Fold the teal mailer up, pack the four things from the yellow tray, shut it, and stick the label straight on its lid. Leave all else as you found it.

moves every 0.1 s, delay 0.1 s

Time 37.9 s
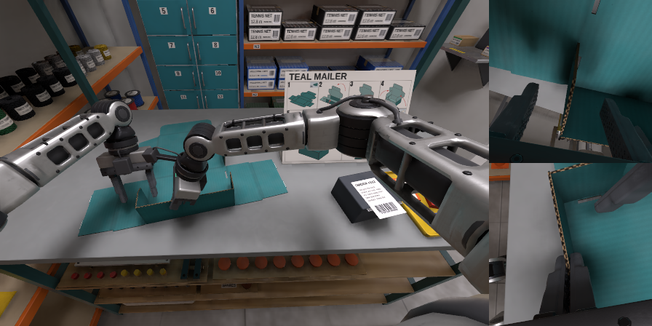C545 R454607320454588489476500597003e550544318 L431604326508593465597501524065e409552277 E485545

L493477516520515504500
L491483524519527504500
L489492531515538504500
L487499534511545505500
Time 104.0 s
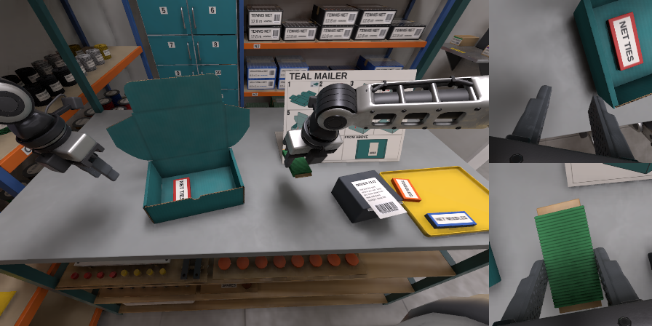C545 R532591343494594534598500518049e605524299 L420583326515597519595491471040e381541251 E485545

R431500503500497500500e440498536
R431500503500498500500e437497530
R432500503500498500500
R433500503500497501500
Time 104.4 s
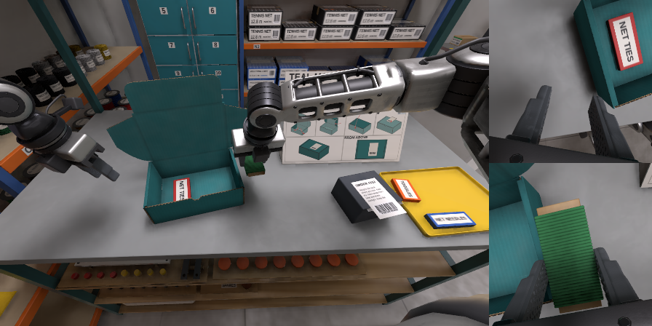C545 R502591345494594533598499521049e579524315 L420584326515597519595491471040e381541251 E485545

R438506503
R454521503501498501500
R472537502e471520500
R489552501e483526498
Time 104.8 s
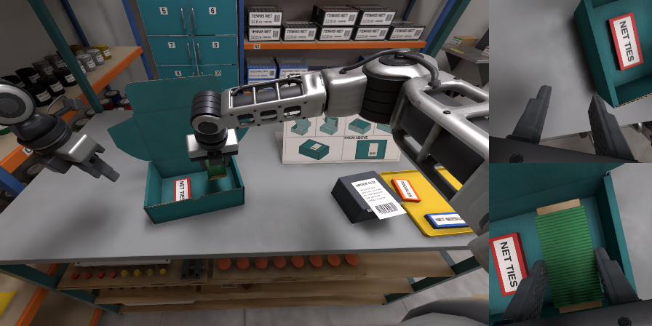C545 R479598346492594533597500524049e555529320 L420584326515597519595491471040e381542251 E485545

R498555501e490528497
R502544501e495523497
R502526501
R501512500
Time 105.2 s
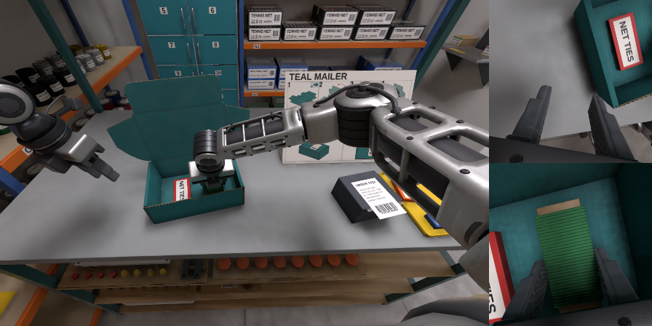C545 R477617346492594533597500524049e549539319 L420584326515597519595491471040e381541251 E485545

hold
hold
L510506505498518504530
L520512511496536508500
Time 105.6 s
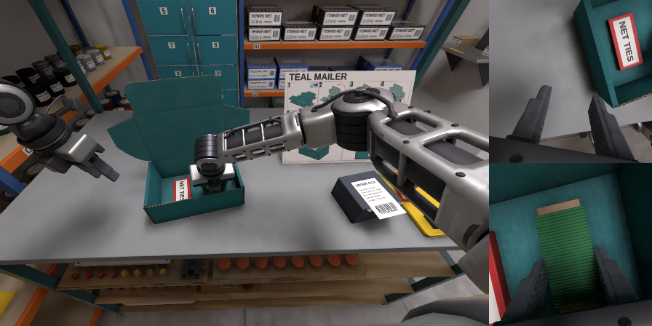C545 R477619346492594533597500524049e548541319 L420584326515597518594492468040e381541251 E485545

L524515514496543510500
L522514513496543510500
L521513512497542510500
L520515512497539509500
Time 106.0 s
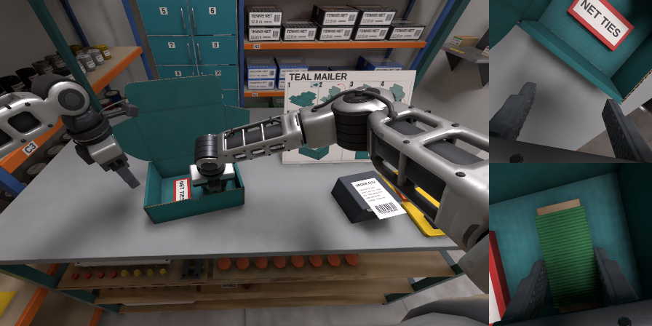C545 R477619346492594533597500524049e548541319 L430590332508600504557499418070e391542265 E485545

L514520509498528507500
L507523505499516504500e511504509
L502522502
L501517501
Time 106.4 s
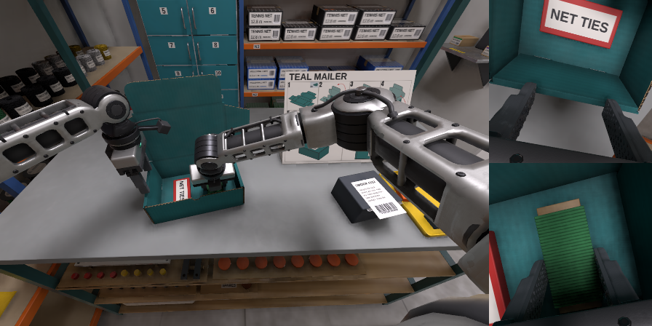C545 R477619346492594533597500524049e548541319 L436599335500600500524500403070e399543273 E485545

L500516500500500500500
L500522500
L500523500
hold
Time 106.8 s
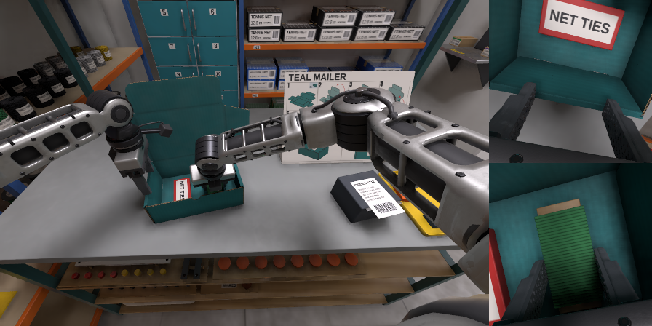C545 R477619347491594534597500524049e548541320 L435600336500600500524500403070e399545274 E485545

hold
R499501502 L500505500500499500475
L500490500501495500500
L500484501504480499500
L499483503507465498500
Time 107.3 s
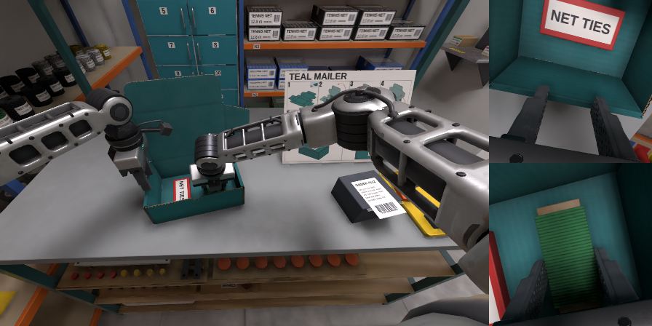C545 R477619346492594533597500524049e548540318 L436599335500600500527500404045e400544273 E485545

L499491504508457498500e492500492
L498496505509453498500e493501493
L498499504509451496500e494504493
L499501504510451495500
